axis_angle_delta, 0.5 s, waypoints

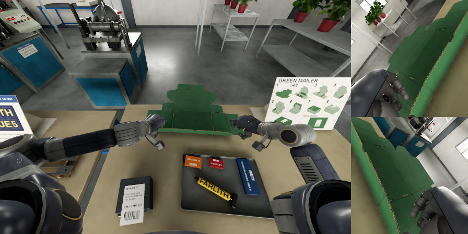R 432 -304 880, 21 0 -98, 85 49 18, 14, tips 17 26 106, 17 67 108, 6 43 74, -10 40 66, -21 39 59. L 437 80 880, 21 0 -98, -84 51 -18, 15, tips 17 -26 107, 17 -68 108, 6 -43 74, -10 -40 66, -21 -39 59. Base. Head 0 50. Camera 110 0 1377, 64 0 -77, 0 -100 0

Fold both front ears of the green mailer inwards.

right position: 1.2 1.2 -4.4; rotation: 0.09 0.03 -1.00 5.2; gripper: 1.4; thumb: 0.0 0.0 0.0; index: 0.0 0.0 0.0; middle: 0.0 0.0 0.0; ring: 0.0 0.0 0.0; little: 0.0 0.0 0.0
left position: 3.3 1.0 -4.1; rotation: -0.19 0.33 -0.92 2.0; gripper: 1.5; thumb: 0.0 0.0 0.0; index: 0.0 0.1 0.0; middle: 0.0 0.0 0.0; ring: 0.0 0.0 0.0; little: 0.0 0.0 0.0
base: 0.0 0.0 0.0
